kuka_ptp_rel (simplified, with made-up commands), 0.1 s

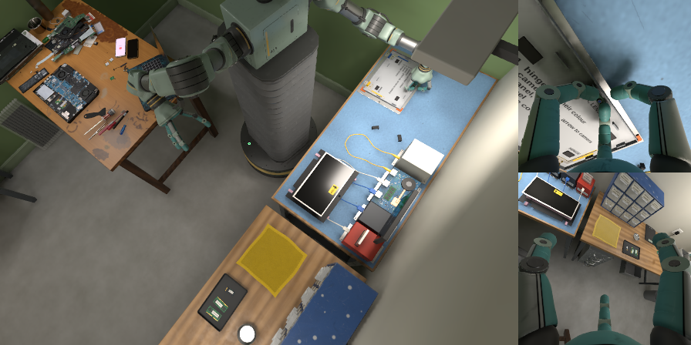R joints 139 29 72 133 27 133 49, 201 -517 452, 78 4 -63, 11 -99 8, 142, tips 0 -82 147, 71 41 147, -71 41 147. L joints 29 38 -8 59 68 -102 -149, 496 519 9, 9 3 -100, 97 21 9, 19, tips 0 18 133, 16 -9 131, -15 -9 130. Torso joints 485. Base. Camera 766 -536 1379, -31 12 -94, 63 76 -11

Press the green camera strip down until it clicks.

R: PTP_REL {A1 -0.10, A2 -0.17, A3 0.04, A4 0.13, A5 0.03, A6 0.01, A7 0.03}
L: PTP_REL {A1 0.29, A2 -0.06, A3 -0.09, A4 -0.86, A5 -0.24, A6 0.57, A7 -0.66}
L: GRIP(20.3)
L: SET_middle({middle_x -0.1, middle_y 0.9, middle_z 1.4})
